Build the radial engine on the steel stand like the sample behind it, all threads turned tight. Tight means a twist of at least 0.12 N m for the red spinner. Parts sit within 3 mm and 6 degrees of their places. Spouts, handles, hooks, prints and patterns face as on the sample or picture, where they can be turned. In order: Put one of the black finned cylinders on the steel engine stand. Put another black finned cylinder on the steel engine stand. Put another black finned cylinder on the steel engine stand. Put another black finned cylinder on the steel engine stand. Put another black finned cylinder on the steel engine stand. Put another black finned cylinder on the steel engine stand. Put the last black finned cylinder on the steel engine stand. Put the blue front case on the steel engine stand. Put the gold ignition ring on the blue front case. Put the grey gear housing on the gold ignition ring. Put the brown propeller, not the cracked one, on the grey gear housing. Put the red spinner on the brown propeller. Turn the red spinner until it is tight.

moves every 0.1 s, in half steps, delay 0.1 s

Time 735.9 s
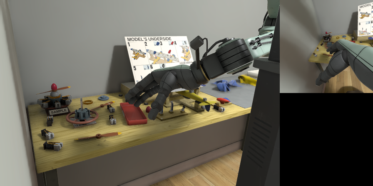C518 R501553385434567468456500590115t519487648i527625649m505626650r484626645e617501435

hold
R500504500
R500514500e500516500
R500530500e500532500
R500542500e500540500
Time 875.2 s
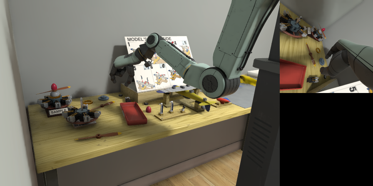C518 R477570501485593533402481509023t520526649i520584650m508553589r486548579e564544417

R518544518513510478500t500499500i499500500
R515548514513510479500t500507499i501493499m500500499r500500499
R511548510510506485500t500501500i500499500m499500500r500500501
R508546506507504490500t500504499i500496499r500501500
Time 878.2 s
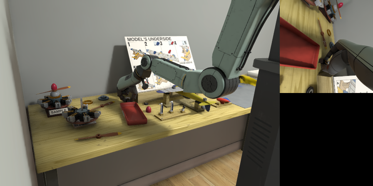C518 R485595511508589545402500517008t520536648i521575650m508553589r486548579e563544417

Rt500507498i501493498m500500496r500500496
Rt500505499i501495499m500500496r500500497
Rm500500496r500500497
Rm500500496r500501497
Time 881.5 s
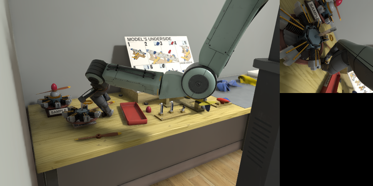C518 R463595469538589526443501582008t520537649i521574650m508554576r486551568e545541408

Rt500499500i500501500
hold
Rt500499500i500501500
Rt500499500i500501500
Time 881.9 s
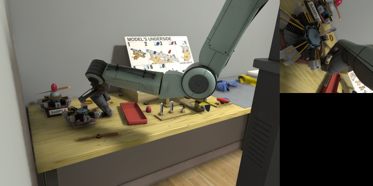C518 R463595469538589526443501582010t520535649i521576651m508554576r486551568e545541408

Rt500496500i499504500
hold
Rt500498500m500500502r500499503
Rt500501500m500497505r500499506
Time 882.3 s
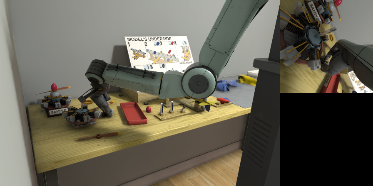C518 R463595469538589526443501582016t520532649i520580651m508554577r486551568e545541408

Rm500499505r500497508
Rt499501500m500497506r500499506
R500496500i500499499m499500508r500499505
R500486500
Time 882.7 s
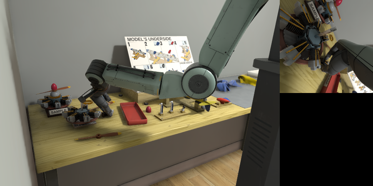C518 R463595469538589526443501582014t520533649i520580651m508551584r486549577e545541408

R500480500500498504500m500502504r500500502
R503478499499496511500m500501502r500500501
R506480501496494516500
R508480502496490521500
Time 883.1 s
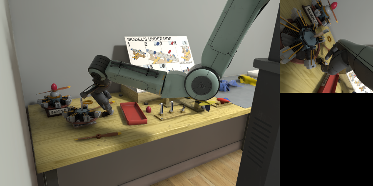C518 R463591469532591526441498581014t519533649i520580650m508552589r486548579e547542407

R505482503496490522500
R505488503497490519500
R505492503497492514500
R504496502500496509500
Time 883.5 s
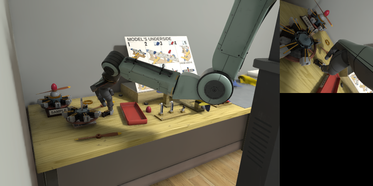C518 R464587470516595525436491576014t519533649i520580650m508552589r486548579e557544406

R502498501500498504500
hold
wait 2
Rt500499500i500502501m500500501
Rt500489502i500513503m499501511
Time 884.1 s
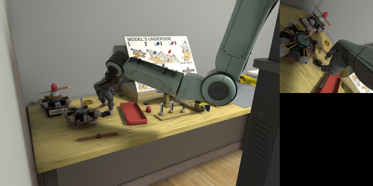C518 R464587470513596525435489575014t519533649i520580650m508552589r486548579e560545405

Rt500473503i504529503m498517541
Rt501465500i509537499m499543555
Rt500467496i507527496m499568542
Ri506516497m502548518
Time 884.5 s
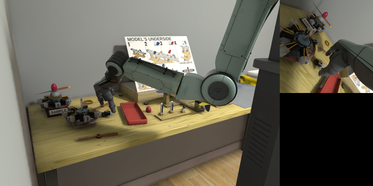C518 R464587470513596525435489575063t519507652i524610653m506569632r486548579e560545405

Rm502529502
Rm502512500
hold
Rt500505501i501496501m500498500
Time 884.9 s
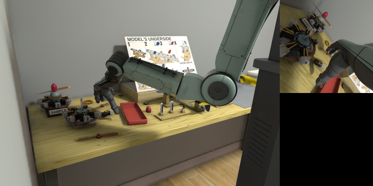C518 R464587470513596525435489575115t519488648i530625649m508623650r486548579e560545405

R500498500t500509501i500492501m500492500
Rt500511501i500490501m500489500
R502498501499500502500t500511500i500490500m500489500
R502498501499498502500t500510500i500490500m500489500
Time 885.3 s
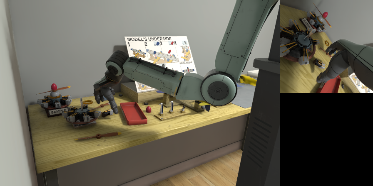C518 R464587470513596525435489575105t519495649i531618650m508619650r486548579e560545405

R502498501497498501500t500510500i500490500m500490500
R501496503496498503500t500510500i500490500m500490500
R501496503496496504500t500511500i500489500m500490500
R502498501496496504500t500510500i500489500m500489500
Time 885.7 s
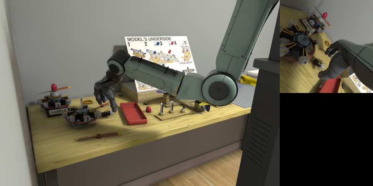C518 R464586470511597523434490574075t519509649i530603650m508604650r486548579e560545405

R502498501496496504500t500509500i500489500m500489500
R504496502495496506500t500509500i500490500m500489500
R504496502492494507500t500509500i500490500m500489500
R504498502492492507500t500509500i500494500m500494500
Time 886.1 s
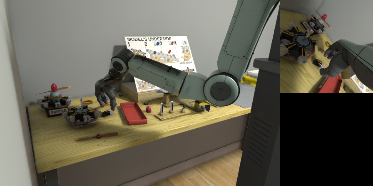C518 R465586470507598520432490573048t519522649i530589650m508589650r486548579e562545405

R504500504492492507500t500508500i500494500m500494500
R504498504492492507500t500504500i500496500
R504498504492494507500t500500499i500498500m500499500
R504500502492494507500t501505499i500496499m500496499r500500499
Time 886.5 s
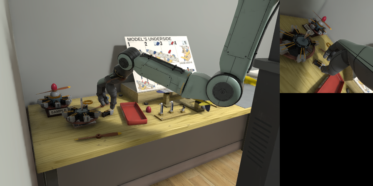C518 R465586471501599515429491569032t519531649i531581650m508581650r486548579e565546405

R504500502494494508500t500502500i500499500m500499500r500500501
R504498502495494506500r500500501
R504500502496496504500m500501500
R502500501496498504500
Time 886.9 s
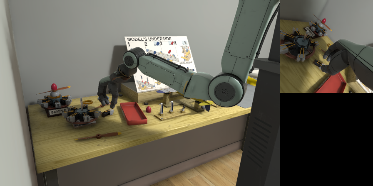C518 R466585471495599509425490566026t519533649i531579650m508579650r486548580e567546405

hold
R500500500
hold
hold
hold
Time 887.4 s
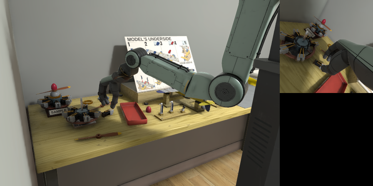C518 R466585471493600507425490565027t519533649i531579650m508579650r486548580e567546405

R500508500
R500516500
R500524500502498501500
R498528499
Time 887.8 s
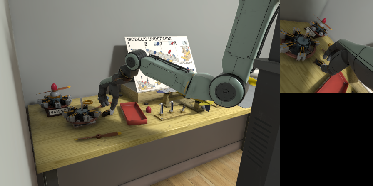C518 R466587471493600507425490566027t519533649i531579650m508579650r486548580e567546405

R498524499
R500518500
R500514500
R500510500
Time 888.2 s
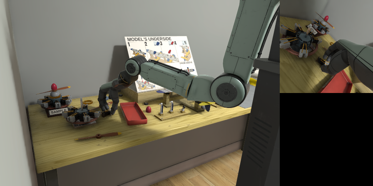C518 R466593471492599507425489565027t519533649i531579650m508579650r486548580e568546404

R500506500
hold
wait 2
Rt500504500i500496500m500497500
Rt500505500i500494500m500495500
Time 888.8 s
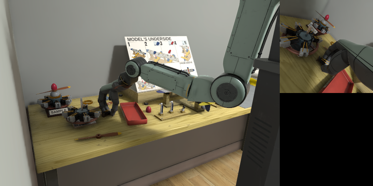C518 R466594471492599507425489565027t519533649i531579650m508579650r486548580e568546404

Rt500505500i500494500m500495500
Rt500505500i500494500m500495500
Rt501506498i500496499m500497499r500500499
Rt502520493i499490496m499492496r500500497
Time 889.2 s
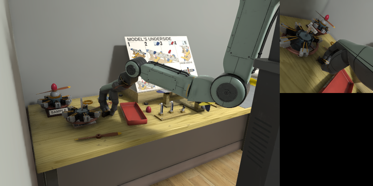C518 R466594471492599507425489565018t519537649i531574651m508575650r486548580e568546404

Rt504533487i497485494m499486493r500500496
Rt504536485i497483493m499484492r500500496
Rt504536485i497482493m499483492r500500497
Ri497481493r500500497
